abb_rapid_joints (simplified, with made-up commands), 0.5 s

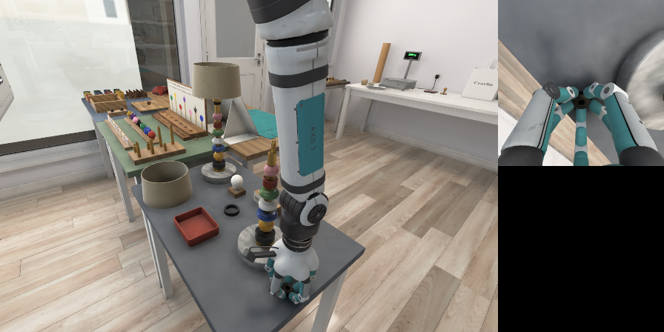R joints 8 78 89 0 12 -15, 537 -70 14, 0 0 -100, 99 12 0, 24, tips 0 -20 146, 19 -6 146, 12 17 146, -11 15 146, -18 -6 146. Torso joints 850. Base. Camera 241 -292 528, 53 71 -48, 81 -58 4
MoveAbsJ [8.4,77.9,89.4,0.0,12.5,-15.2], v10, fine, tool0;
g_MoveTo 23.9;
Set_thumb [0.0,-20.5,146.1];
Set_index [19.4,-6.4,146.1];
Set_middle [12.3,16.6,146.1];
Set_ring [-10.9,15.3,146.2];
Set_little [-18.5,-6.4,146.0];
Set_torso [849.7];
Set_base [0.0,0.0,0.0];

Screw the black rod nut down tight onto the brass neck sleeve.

MoveAbsJ [8.4,74.7,92.3,0.2,12.9,-15.3], v30, fine, tool0;
g_MoveTo 8.9;
Set_thumb [0.0,-12.7,142.6];
Set_index [8.4,-2.8,140.6];
Set_middle [5.2,7.0,140.8];
Set_ring [-4.1,5.9,140.7];
Set_little [-7.7,-2.6,140.6];
